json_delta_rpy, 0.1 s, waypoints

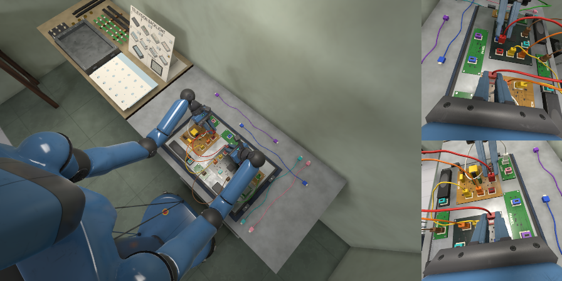R 592 -6 104, 0 71 -71, 100 0 0, 17. L 607 129 104, 0 -71 -70, -100 1 0, 17. Base. Camera 281 -269 1155, 24 31 -92, 71 -71 -6

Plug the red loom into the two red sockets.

{"right": {"position": {"x": -0.8, "y": -0.4, "z": 0.6}, "rotation": {"roll": -0.1, "pitch": -0.1, "yaw": 0.0}, "grip": 0.00}, "left": {"position": {"x": -0.4, "y": 0.3, "z": 1.2}, "rotation": {"roll": 0.1, "pitch": -0.1, "yaw": 0.0}, "grip": 0.00}, "base": {"forward": -0.6, "left": 0.1, "turn_left": 0.0}}
